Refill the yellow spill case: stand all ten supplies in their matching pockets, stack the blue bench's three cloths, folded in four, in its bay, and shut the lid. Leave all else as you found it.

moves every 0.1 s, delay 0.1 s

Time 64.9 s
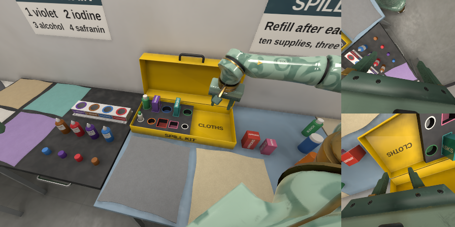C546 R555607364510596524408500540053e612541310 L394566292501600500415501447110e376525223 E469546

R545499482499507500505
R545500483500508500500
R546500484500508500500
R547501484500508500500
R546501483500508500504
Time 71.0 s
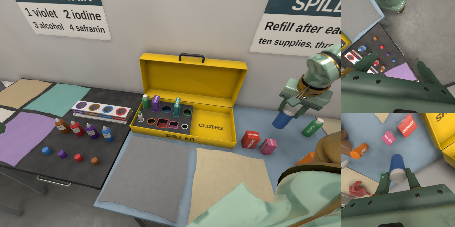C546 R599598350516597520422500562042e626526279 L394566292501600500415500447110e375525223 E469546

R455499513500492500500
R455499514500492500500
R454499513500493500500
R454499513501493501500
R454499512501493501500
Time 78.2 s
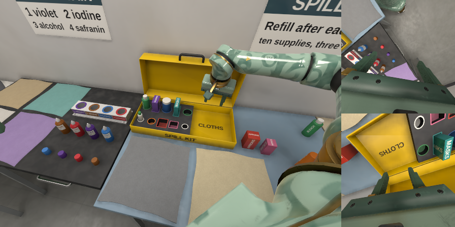C546 R549606369509597524408499538054e605544318 L394566292501600500415501447110e375525223 E469546

R548498486500506499500
R548499488500506499500
R548499490500506500503
R549500492500507500500
R549501494500508499500
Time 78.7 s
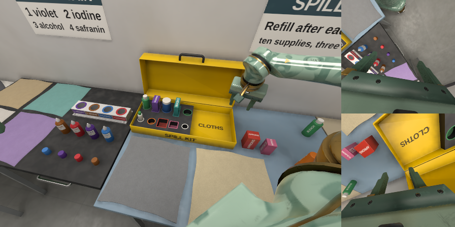C546 R575606364512596523413499548057e618537301 L394566292501600500415501447110e375525223 E469546

R549501495500508499500
R549501495501507499500
R549501495501507499500
R549501495501507499504
R549501495500508499500e507495479
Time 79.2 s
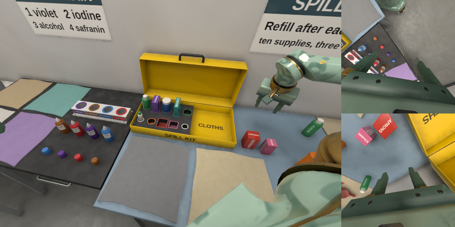C546 R601606361517596522420500560061e624532288 L394565292501600500415501447110e375525223 E469546

R550501496501508500500e506499481
R549501496501507500500
R550501495501507499500
R549501495500508499500
R549501495500508499503
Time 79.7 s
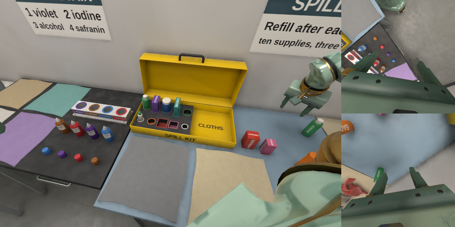C546 R630607359521596520430500571061e626531280 L394566292501600500415501447110e375525223 E469546

R549501495501507499500e502503493
R548501495501507499500e501504495
R543502496501506499500e500504499
R537504497501505499500e500505502
R530506498501504499500
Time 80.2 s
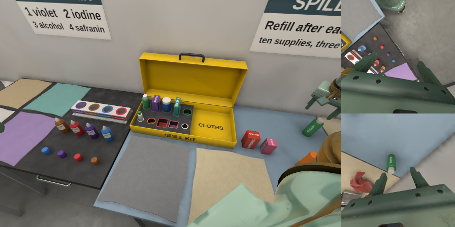C546 R653609357524595519438500579064e627532279 L395565291501600500415501447110e376525223 E469546

R523509498500503499500
R516511498
R510511499
R504507499
hold
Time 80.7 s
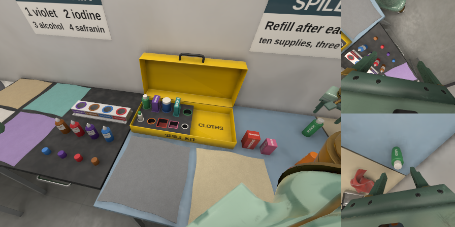C546 R659613356525595518440500580064e626535281 L395565291501600500415501447110e375525223 E469546

hold
hold
R498505500500500500494
R496510499
R496515499500500500497
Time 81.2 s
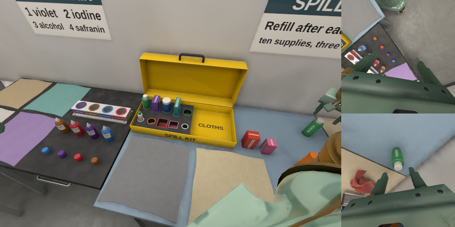C546 R658615356525595518440501580058e626535282 L395565291501600500415501447110e376525223 E469546

R498517499501500500495
R499519500
R500518500500500500500
R500515500
R500512500e499507503
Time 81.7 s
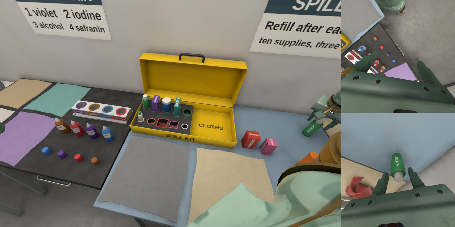C546 R658625356525595519440500580053e625538285 L395565291501600500415501447110e375525223 E469546

R500507499
hold
hold
hold
R500499500500500500494
hold
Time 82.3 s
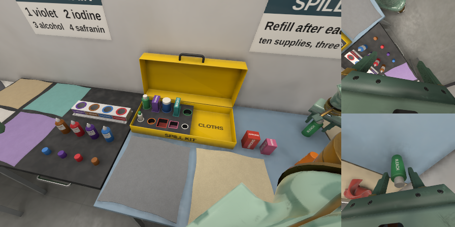C546 R658627356525595519440500580052e625539285 L394565292501600500415501447110e376525223 E469546

R500499499500500500494
hold
R500500500500500500494
R500500500
R500500500500500500494
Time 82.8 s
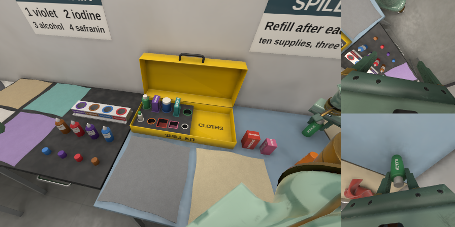C546 R658627356525595518440500580036e625539285 L394565292501600500415501447110e376525223 E469546

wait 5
R500501500
hold
hold
R500495500
R500488500
R498479500
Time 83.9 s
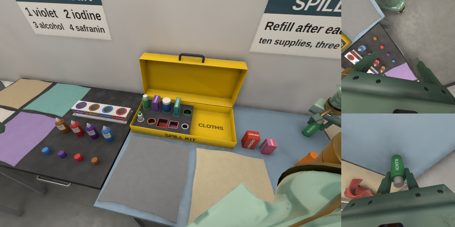C546 R657625356525595518440500580036e625538284 L394565291501600500415501447110e375525223 E469546

R494472500
R485468501
R476468502
R467472503500499500500e502492490
R461477504500497500500
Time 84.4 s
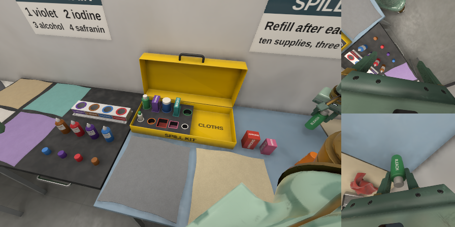C546 R650611357525595519440500580036e627532279 L394565292501600500415500447110e375525223 E469546

R456486505500494501500
R452494505499492501500
R450498505500491500500
R450500505500490500500
R450500505500490501500e498505510
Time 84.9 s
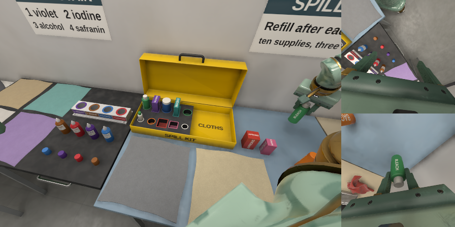C546 R626606359523595522430500572036e626530280 L394566292501600500415500447110e375525223 E469546

R451499505500490501500
R451499505500490500500
R451499504500491500500
R450499505500491500500
R451499506500490500500
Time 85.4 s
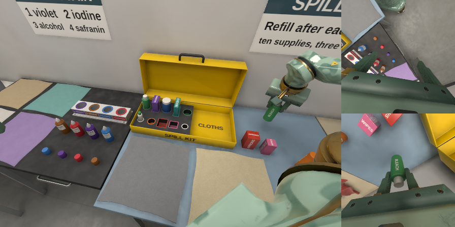C546 R599606362518595525419500558036e624533289 L394566292501600500415500447110e376525223 E469546

R451500507500490500500
R451501508500490501500
R451503510500490501500
R452503511500490500500
R452503512500490500500
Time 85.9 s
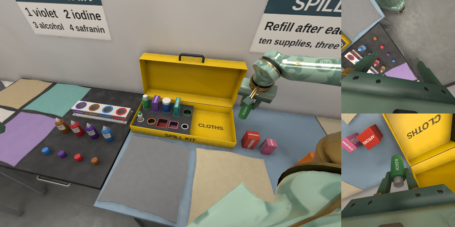C546 R573607366513595528409500542036e616538304 L394566292501600500415500447110e375525223 E469546

R452503512500490500500
R452502512500490500500
R453502511500490500500
R452503512501491500500e469511529
R453503513501492500500
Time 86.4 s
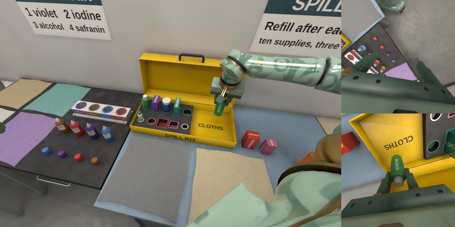C546 R548609372508595529403501526036e602546320 L394566292501600500415500447110e375525223 E469546

R454501516501494500500
R457502516
R464503515
R471506513
R479509510500500501500
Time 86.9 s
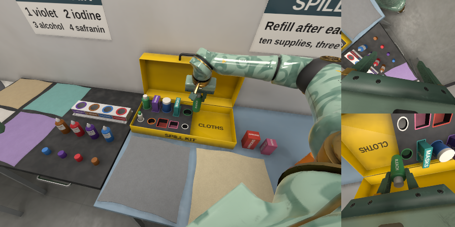C546 R524611381507595530402501519036e584550331 L395565292501600500415500447110e376525223 E469546

R486512507
R492513503
R496512501
R499506500
hold
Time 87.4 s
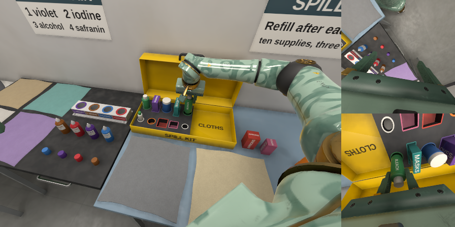C546 R520617383506595530402500519036e579554333 L395565292501600500415501447110e376525223 E469546

hold
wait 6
R500500500
R500502500
R500503500
R500503499
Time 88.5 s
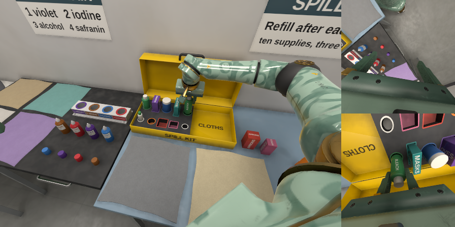C546 R520618383506595530402500519036e579554333 L394565292501600500415501447110e376525223 E469546

R500504499
R500505499
R501506500
R501507500
R500508500
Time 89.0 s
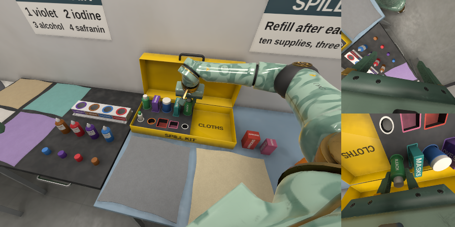C546 R520621383506595530402500519036e579555332 L395565292501600500415501447110e376525223 E469546

R500508499
R500507499
R500506499
R500505500
hold
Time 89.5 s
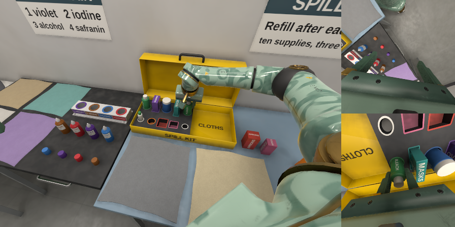C546 R520625383506595530402500519036e578557332 L394565292501600500415501447110e376525223 E469546

hold
hold
R501500499500500500510
R500500499500500500507
hold
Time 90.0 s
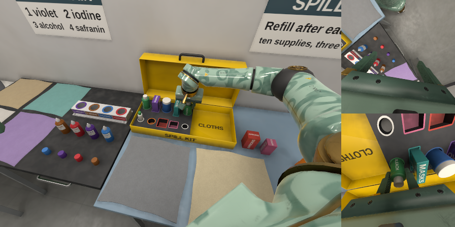C546 R520626383506595530402500519044e578557332 L394565292501600500415501447110e376525223 E469546

hold
hold
hold
R501492500
R501484499
R502476498
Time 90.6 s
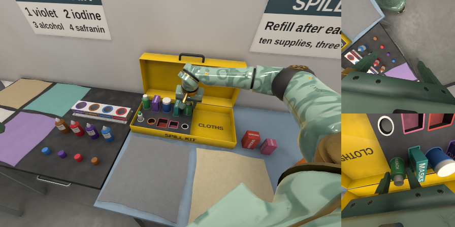C546 R520623383506595530402500519043e579556332 L395565292501600500415501447110e376525223 E469546

R505472495500500500503
R512470489500501500500
R520472483500503500500
R525480480499507500500
R528489479498512500500
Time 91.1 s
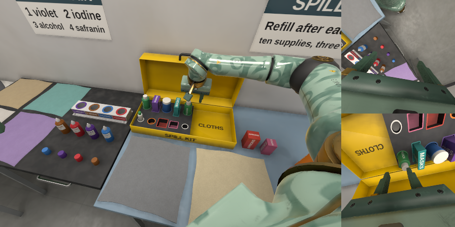C546 R527609377507595530403500524046e588549329 L394565292501600500415501447110e376525223 E469546

R529496480497516501500
R529499480497517501500
R529500480498517501500
R529500480498518501503
R529500480497518501500
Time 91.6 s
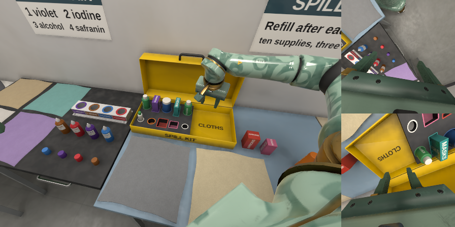C546 R544608366513597522416499555049e600546322 L394565292501600500415501447110e376525223 E469546

R529500481497518501500
R529500481498517501500
R528500480498517501500
R528500480498517501500
R528500481498518501500
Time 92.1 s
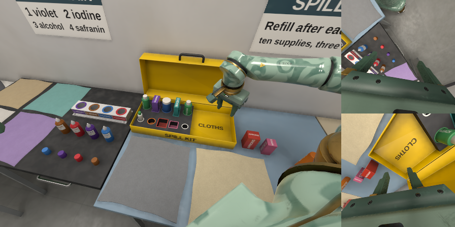C546 R558608357517597515435499576049e610542312 L394565292501600500415501447110e376525223 E469546

R527500482498518501503
R526500483499518501500
R525500483499517501500
R525500483499517501500
R525500483499518501500
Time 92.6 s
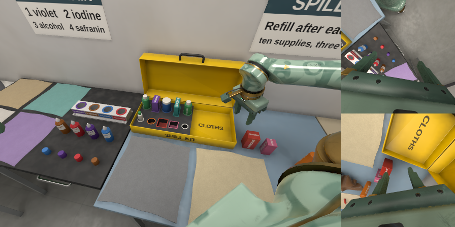C546 R571608348518598508463500593052e618537301 L394565292501600500415501447110e376525223 E469546

R524499484500518500503
R524499484500517500500
R524500484499517501500
R525500484499518501500
R524500484500517500503e509495476
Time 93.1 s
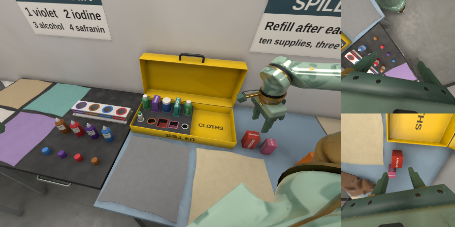C546 R585608340518598501494500600055e623532290 L394565292501600500415501447110e376525223 E469546

R524500484500517500500
R523502485500516501500
R520508488500513501500
R516515492499508500500
R512520496499504500500
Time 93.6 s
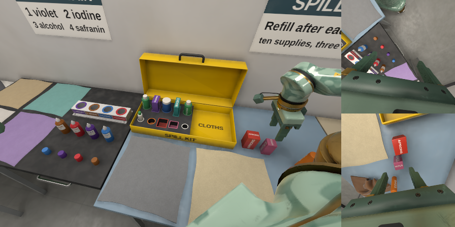C546 R596611333517599497519500598058e626530281 L394565292501600500415501447110e375525223 E469546

R509522498500502500500
R507519499
R505514499
R503508499
hold
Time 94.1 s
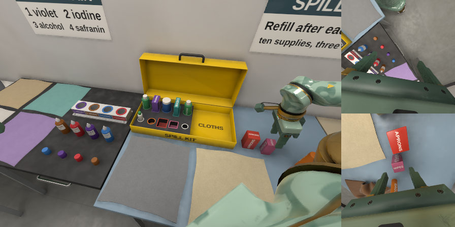C546 R599620332517599496521500598058e626531282 L394565292501600500415501447110e375525223 E469546

hold
hold
R500506501500499500494
R499512502e499507506
R500517501
R500518500500500500496
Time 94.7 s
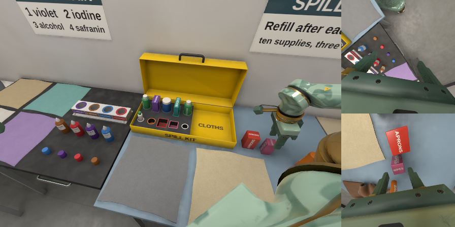C546 R599624333517599496520500598052e625533284 L395565291501600500415501447110e376525223 E469546

R500516499
R500513499
R500507500
hold
hold
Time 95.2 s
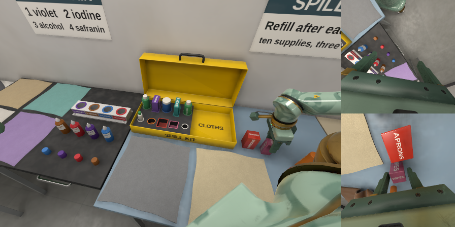C546 R599631333517598496520500598048e625535287 L395565291501600500415501447110e376525223 E469546

R500500499500500500494
hold
R500500500500500500494
hold
R500499500500500500494
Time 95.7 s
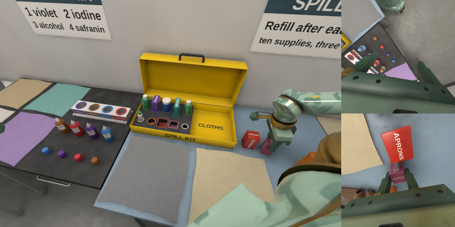C546 R599631333517598496520500598036e624535287 L395565291501600500415501447110e376525223 E469546

hold
R500500499500500500494
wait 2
R500493500
R500486500
R500479500
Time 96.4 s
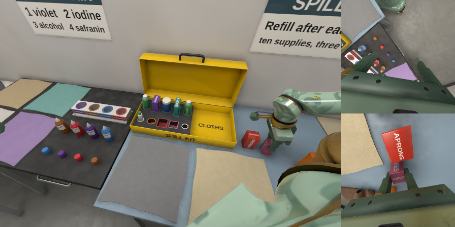C546 R599628333517599496520500598033e625534286 L395565291501600500415501447110e375525223 E469546

R500472500
R498465500e504494485
R496460501500499500500e502494488
R490463504500497500500e500495496
R484469507500495500500e498497505
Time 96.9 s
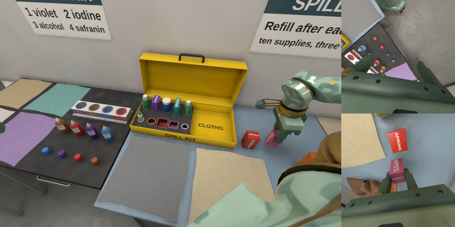C546 R598612333517599497519500598033e626530280 L394565292501600500415501447110e375525223 E469546

R479482510500491500500e496501514
R477493510500486500500e495504518
R476499510500483500500
R476500510500483500500
R475501511500483500500
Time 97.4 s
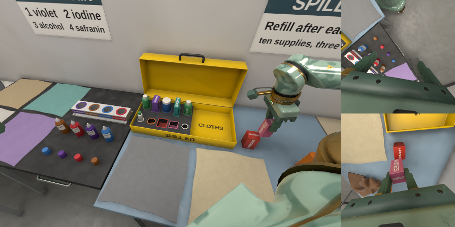C546 R586606338517598500497500600033e624532288 L395565292501600500415501447110e375525223 E469546

R475501511500483500500
R475501510501483500500
R476501510501483501500
R476500510500483501500
R476500510500483500500
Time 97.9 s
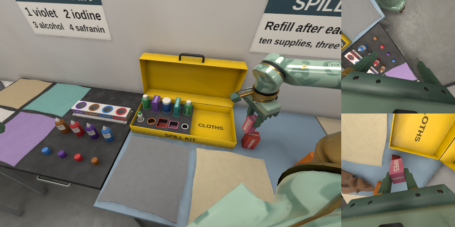C546 R573606344516599506466500594033e619535299 L394565292501600500415501447110e376525223 E469546

R475501510500483500500
R474501510500483500500
R470501511500483500500
R465502510501483500500
R462503510501483501500
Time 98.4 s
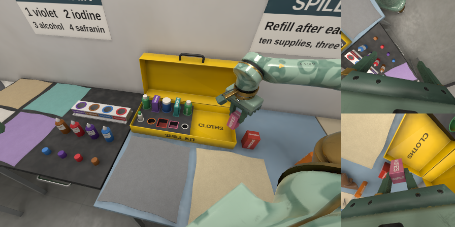C546 R556607350514598511436500577033e612542310 L394565292501600500415500447110e375525223 E469546

R460503510500483501500
R460503510500483500500
R459503510500483500500e472510525
R460503510501483500500
R459502510501483500500
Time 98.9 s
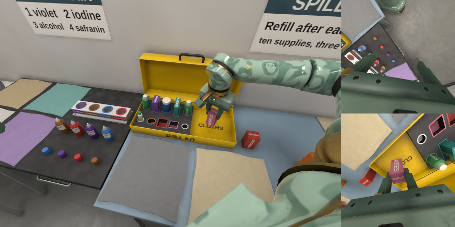C546 R537609355510599514418501557033e597548324 L394565292501600500415500447110e376525223 E469546

R459503509500483500500
R460503509500483501500
R461503509500484501500
R462504509501485500500
R467508507501488500500
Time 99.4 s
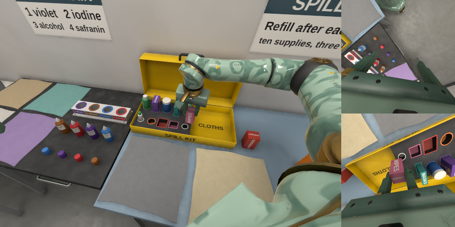C546 R515611360506599516404501529033e580552333 L394566292501600500415500447110e376525223 E469546

R474513505500492500500
R481516504500496501500
R486517503
R490514502
R493510501
